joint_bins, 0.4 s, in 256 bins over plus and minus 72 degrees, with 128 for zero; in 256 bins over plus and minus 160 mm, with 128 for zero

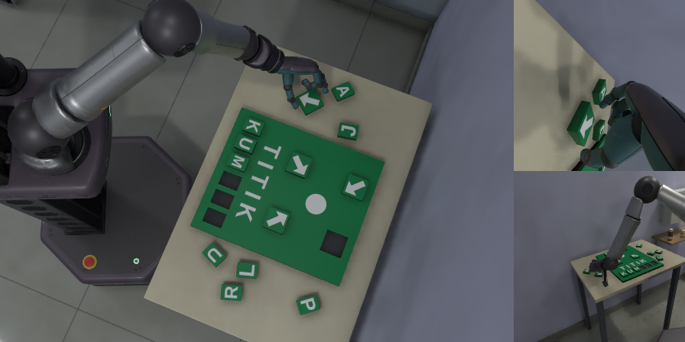R joints -23 60 11 94 64 -49 -95, 620 165 34, 34 -66 -68, 89 46 0, 47, tips 15 5 124, 15 89 125, 6 43 74, -10 40 66, -21 39 59. Torso joints 708. Base. Camera 479 -350 1395, 0 23 -97, 100 -2 0

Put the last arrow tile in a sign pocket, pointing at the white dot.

127 131 127 127 125 127 131 100 128 132 128 128 124 128 128 128 128 128 128 128 128 128 128 128 128 128 128
